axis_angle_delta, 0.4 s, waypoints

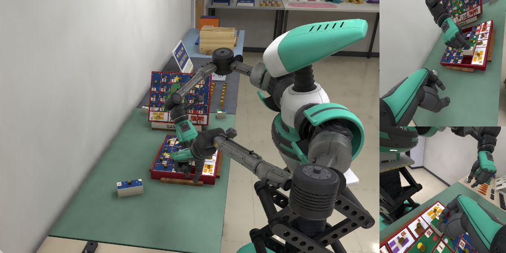R 392 -114 86, -33 2 -94, -13 99 7, 1, tips 15 35 124, 16 58 126, 7 44 69, -10 41 61, -21 40 55. L 442 101 130, 0 0 -100, -57 82 0, 10, tips 15 -29 125, 15 -65 125, 7 -44 74, -10 -40 66, -21 -39 59. Base. Camera 533 1078 826, -8 -88 -46, -100 9 0

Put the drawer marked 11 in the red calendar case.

right position: 0.2 0.2 -1.1; rotation: -0.46 0.88 0.03 1.5; gripper: 0.0; thumb: 0.0 0.6 -0.2; index: 0.1 -0.5 -0.2; middle: 0.0 0.0 0.0; ring: 0.0 0.0 0.0; little: 0.0 0.0 0.0
left position: 0.0 0.0 0.0; gripper: 1.0; thumb: 0.0 0.0 0.0; index: 0.0 0.0 0.0; middle: 0.0 0.0 0.0; ring: 0.0 0.0 0.0; little: 0.0 0.0 0.0
base: 0.0 0.0 0.0
